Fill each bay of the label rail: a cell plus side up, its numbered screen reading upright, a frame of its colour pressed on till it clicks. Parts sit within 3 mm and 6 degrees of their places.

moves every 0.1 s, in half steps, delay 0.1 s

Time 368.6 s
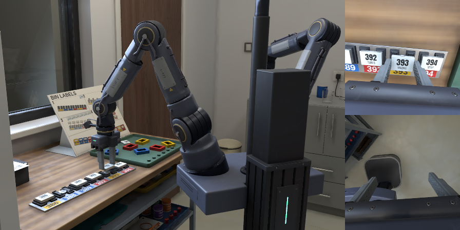C512 R608574656500600500594500535110e641493589 L438618566500600500555500583047e480495552

L500512498500502502510
L500508500500500500508
L502506500500500500500
hold
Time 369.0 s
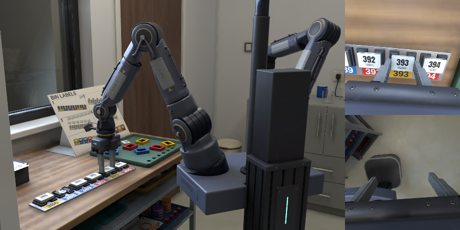C512 R608574656500600500594500535110e641493589 L438621566500600500555500583051e478496554

hold
L500498498
hold
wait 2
L500484498
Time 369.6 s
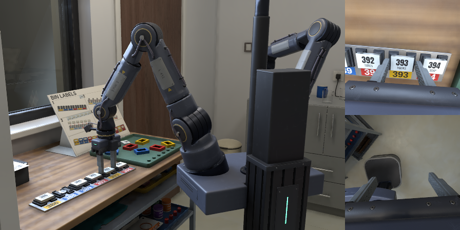C512 R608574656500600500594500535110e641493589 L438621566500600500556500583055e478497554

L502468502500500500486
L502462523500502500500
L503468547500506500500
L503480578500510500500
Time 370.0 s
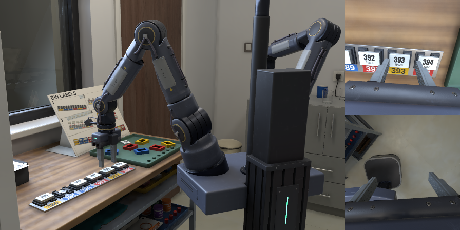C512 R608574656500600500594500535110e641493589 L438615570500600500557500582055e481495551

L503494600500512500500
L504500615500512500500
L505500621502514500500
L505498619502514500500
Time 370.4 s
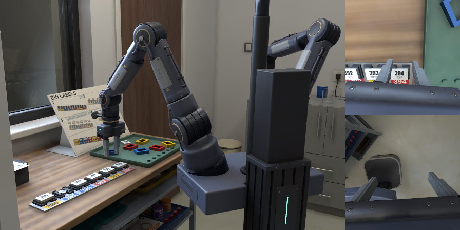C512 R608574656500600500594500535110e641493589 L439614592500600499564501577041e480496559

L505498621502514500500
L504500623500514500500
L504500623500516500500e500530582
L505498621502514500500
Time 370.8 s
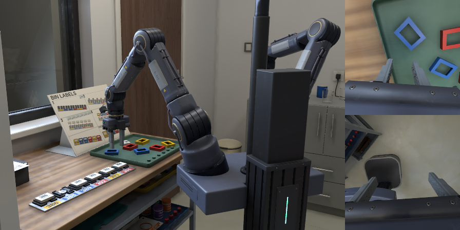C512 R608574656500600500594500535110e641493589 L440614619500600499572501570041e478501575

L505498621502514500500
L505498619502514500500
L503500617502514500500
L503506609502514500500
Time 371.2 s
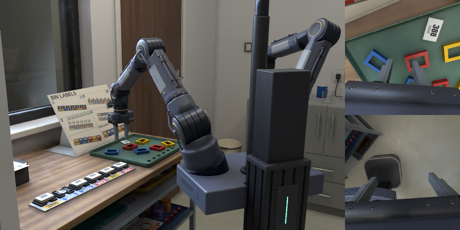C512 R608574656500600500594500535110e641493589 L441614646500600500579500562041e479509592

L504514595500512500500
L502520570500508500500
L502522543502504500500
L500514518
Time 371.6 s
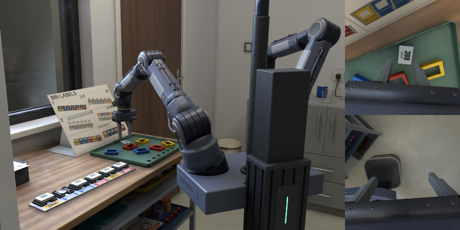C512 R608574656500600500594500535110e641493589 L441617665500600499583500555041e478522605

hold
L500498498
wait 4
L499498496
hold
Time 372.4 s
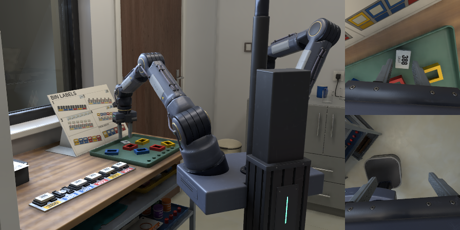C512 R608574656500600500594500535110e641493589 L442619666500600500584500555041e478524607

L500498498
hold
hold
L502518498
L504534499
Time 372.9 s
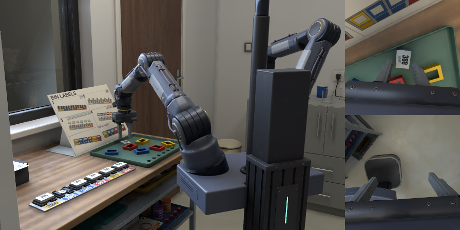C512 R608574656500600500594500535110e641493589 L441618666500600500584500555041e478524607

L502530498
L500514498500500500485
hold
hold
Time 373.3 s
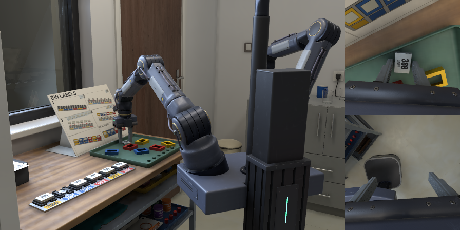C512 R608574656500600500594500535110e641493589 L442624666500600500584500555041e477526608

hold
hold
hold
L500494498
L500476498500500500490
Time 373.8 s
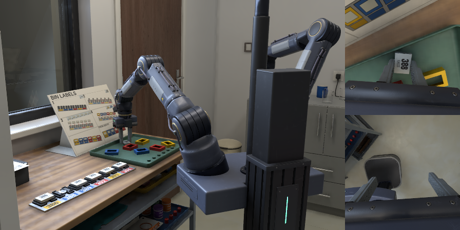C512 R608574656500600500594500535110e641493589 L442624666500600500584500555033e477526608

L499456496
L496450477500492500500
L491456453500482500500
L485472424500470500500
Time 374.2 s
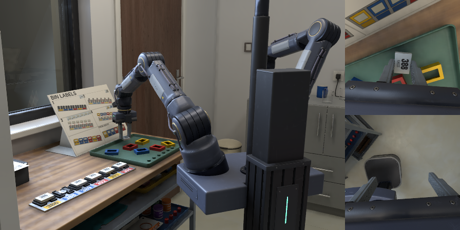C512 R608574656500600500594500535110e641493589 L441617664500600500582500557033e478522605

L479488402500462500500
L477496391500458500500
L476498385500456500500
L476498383500456500500
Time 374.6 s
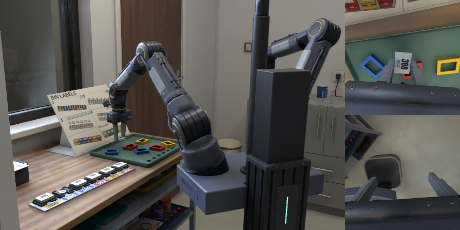C512 R608574656500600500594500535110e641493589 L437614645500600500564500577033e478512594

L474498383498456500500
L475498381498454500500
L476500383500454500500
L476500385500456500500
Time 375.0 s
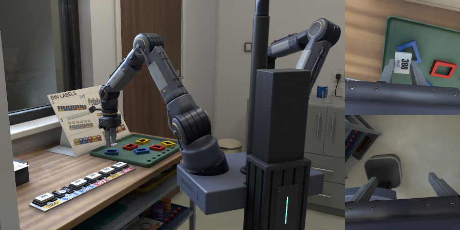C512 R608574656500600500594500535110e641493589 L431614620500600500535500594033e477504581

L474498383500454500500
L474498383500454500500
L476498385498456500500
L476498385498456500500
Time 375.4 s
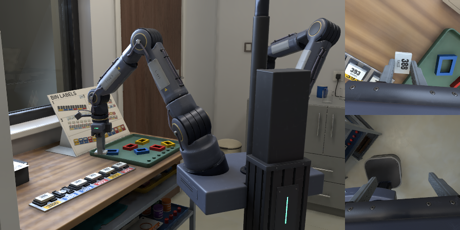C512 R608574656500600500594500535110e641493589 L425614595500600501501499600033e476501570

L476498385500456500500
L476500385500456500500
L476500383500456500500e487504481
L477498381500454500500
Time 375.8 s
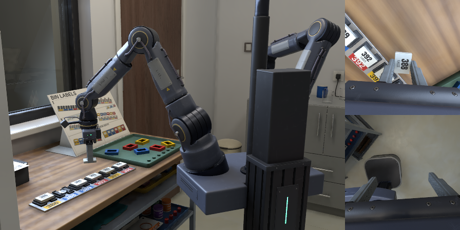C512 R608574656500600500594500535110e641493589 L419614570500600500468500595033e474500563

L476498385500456500500
L476498385498456502500
L477500387498456502500
L479502392500458500500
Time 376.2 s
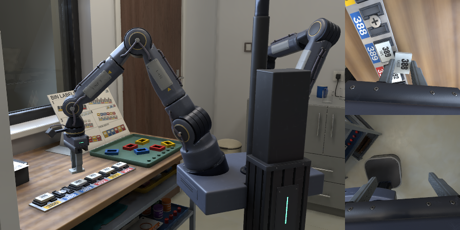C512 R607574656500600500594500535110e641493589 L414614545500600500437500578033e469502559

L480508406500464500500
L487516432500474500500
L492522456500484500500
L498514479500492502500
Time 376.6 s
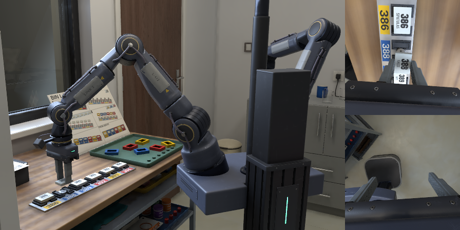C512 R607574656500600500594500535110e641493589 L409616525500600500419500558033e461508556

L499504494
hold
hold
hold
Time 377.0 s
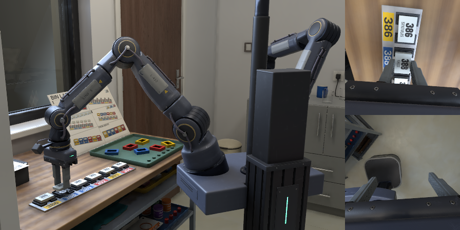C512 R607574656500600500594500535110e641493589 L408618522500600500417500555033e459510556

hold
L502498500
hold
L502498500
L502498500
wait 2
L502502502
L501504504
L502506502
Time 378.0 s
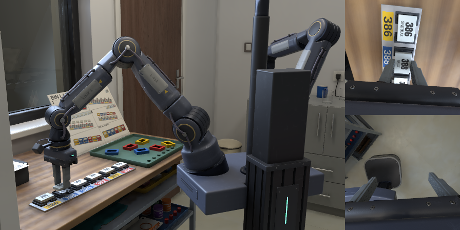C512 R607574656500600500594500535110e641493589 L408618523500600500417500555033e459510556

L502506500
L502508498
L502510498500500500510
L502510498500500500508
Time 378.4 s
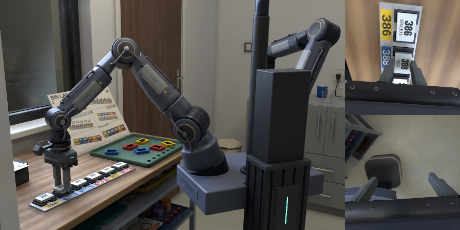C512 R607574656500600500594500535110e641493589 L408620523500600500417500555033e458511556

L502506500
hold
hold
hold
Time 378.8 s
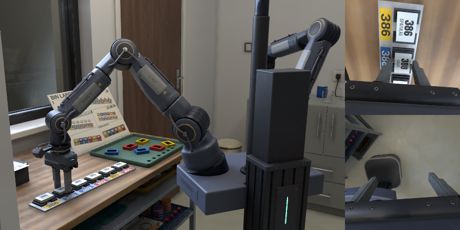C512 R607574656500600500594500535110e641493589 L409622523500600500417500555041e457512556

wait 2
L502482498
L502466500500502500512
L506460520500506500500
L511468545500512500500
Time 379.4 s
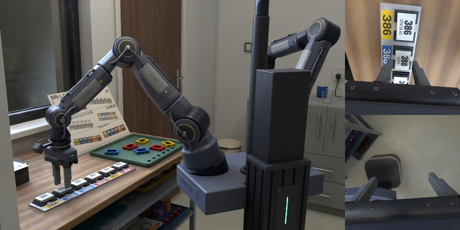C512 R607574656500600500594500535110e641493589 L409617524500600500417500556041e459510556

L516480573500518500500
L520492594500522500500
L522498604500526500500
L524498613500530500500
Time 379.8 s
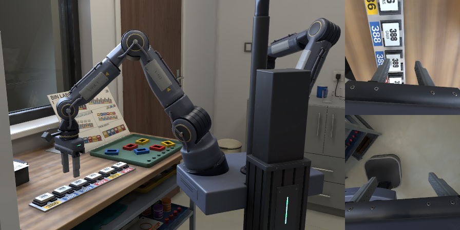C512 R607574656500600500594500535110e641493589 L412614541500600500426500568053e467504559

L525500611500528500500
L525500611500528500500
L524498613500528500500
L526498615500530498500
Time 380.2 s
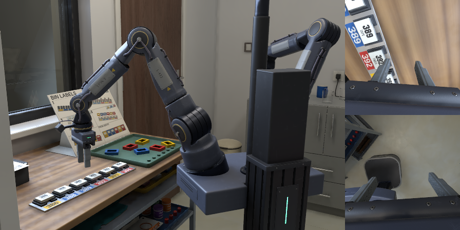C512 R607574656500600500594500535110e641493589 L418614565500600500443500582053e473501564

L526500613502530498500
L524500613502528500500
L523498611500528500500
L525498609500528500500
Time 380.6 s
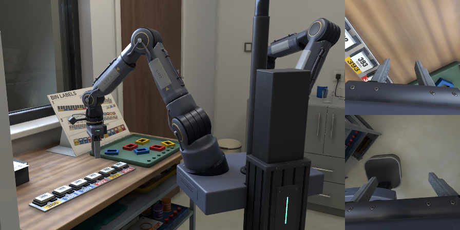C512 R608574656500600500594500535110e641493589 L423614590500600500462500593053e477501571

L526498613502528500500e514514554
L523500609502528500500
L523506602500526500500
L521512590500522500500
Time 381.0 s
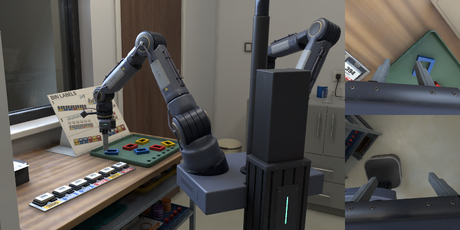C512 R608574656500600500594500535110e641493589 L429614615500600500483500599053e479504583

L515518566502518500500
L509522538502512500500
L505516517
hold
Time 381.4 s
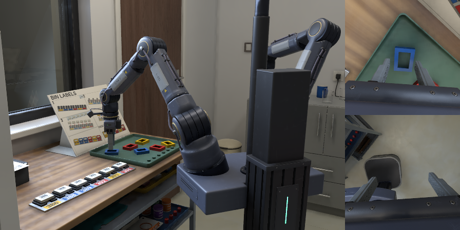C512 R608574656500600500594500535110e641493589 L431618628500600500494500600053e480509591

hold
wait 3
L498498498
hold
hold
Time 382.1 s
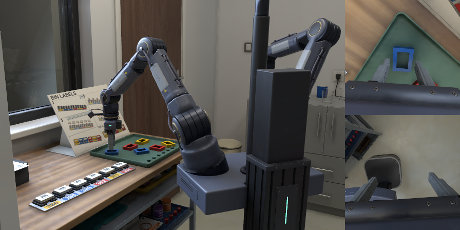C512 R608574656500600500594500535110e641493589 L432619628500600500494500600053e479509592

hold
L500516498
L500534498500498500500
L502530498
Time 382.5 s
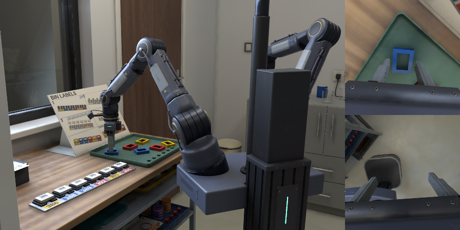C512 R608574656500600500594500535110e641493589 L431621628500600500494500600053e479510592

L502516498500500500481
hold
hold
hold
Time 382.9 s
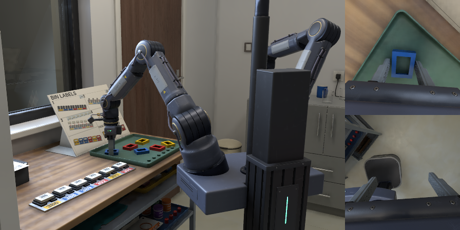C512 R608574656500600500594500535110e641493589 L432625628500600500494500600053e478512594

hold
hold
L500494498
L500476498
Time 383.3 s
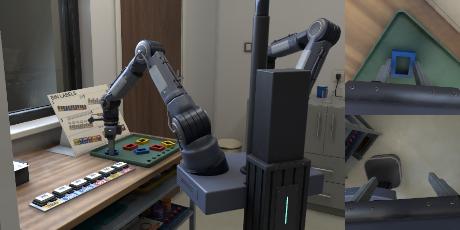C512 R608574656500600500594500535110e641493589 L432624628500600500494500600045e478512594

L499456496500498500500
L496450477500494500500
L491456453500488500500
L486474426500482500500
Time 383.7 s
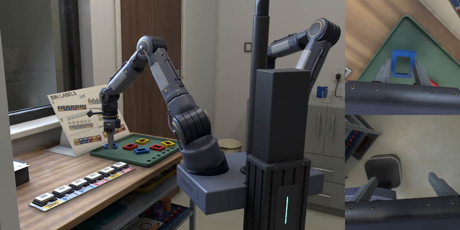C512 R608574656500600500594500535110e641493589 L431616624500600500491500600045e480508590

L480490404500478498500
L477498391500474500500
L478500386500472500500
L478498386500472500500
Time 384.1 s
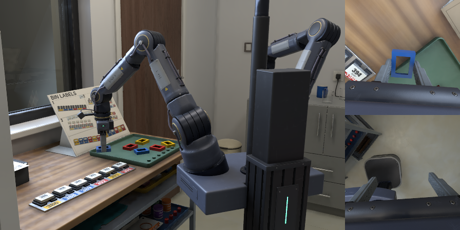C512 R608574656500600500594500535110e641493589 L426614604500600500473500596045e479503580

L476498385500472500500
L478498386498472500500
L478498384498470500500
L478498386500472500500
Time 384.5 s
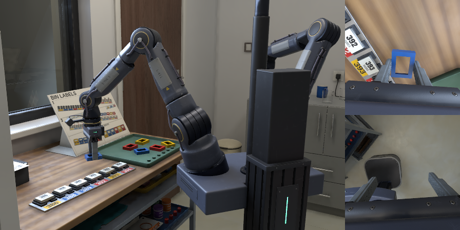C512 R608574656500600500594500535110e641493589 L421614579500600500453500588045e476501570

L478500386500472500500
L478500386500472500500
L476498385500472502500
L476498383500472502500
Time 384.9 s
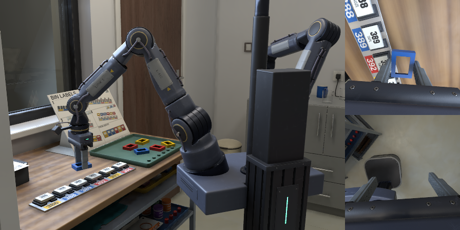C512 R608574656500600500594500535110e641493589 L415614554500600501435500576045e472501562

L478498386498472500500
L480500394498474500500
L483504409500476500500
L487514432500484500500
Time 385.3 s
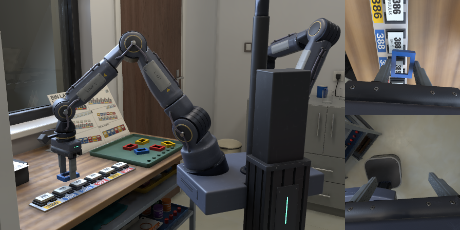C512 R607574656500600500594500535110e641493589 L410614531500600500421500561045e465505558

L492520456500490502500
L498514479
hold
hold
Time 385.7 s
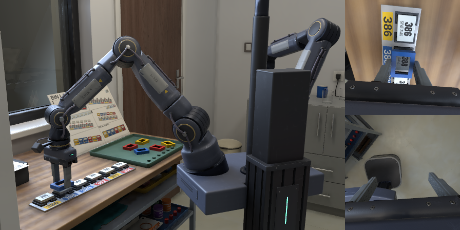C512 R607574656500600500594500535110e641493589 L408617522500600500417500556045e460509555

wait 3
L502498500
hold
L502498500
hold
hold
L502508500
L502516500
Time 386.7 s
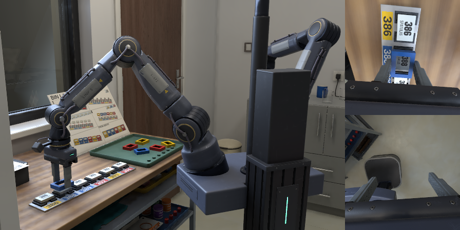C512 R607574656500600500594500535110e641493589 L408617523500600500417500556045e460509555

L502518500
L502514498
L502508498
hold
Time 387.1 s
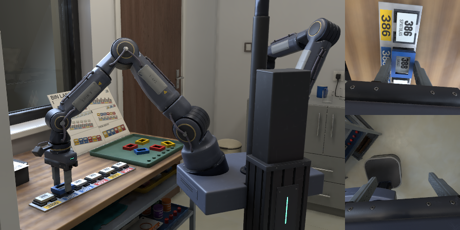C512 R607574656500600500594500535110e641493589 L408621523500600500417500556045e458511556

hold
hold
L502504500
L502510500
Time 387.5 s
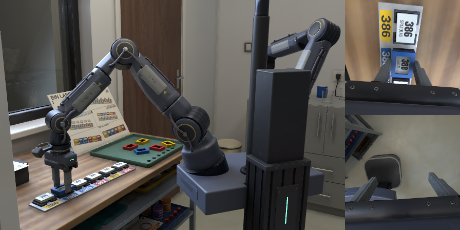C512 R607574656500600500594500535110e641493589 L408621523500600500417500556045e458511556

L502514500
L502518500
L502520500
hold
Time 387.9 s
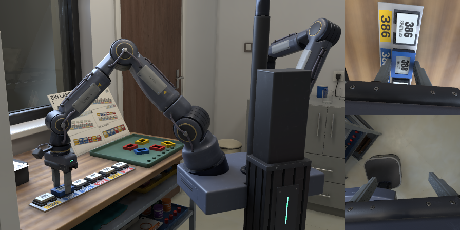C512 R608574656500600500594500535110e641493589 L408622523500600500417500556045e457512556

hold
L502508500
L502500500500500498510
L502498500500500498508
L502498500500500500500
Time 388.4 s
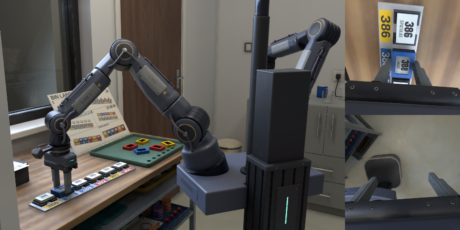C512 R607574656500600500594500535110e641493589 L408622523500600500417500556045e457512556

hold
L502496498
L500480498
L502464502
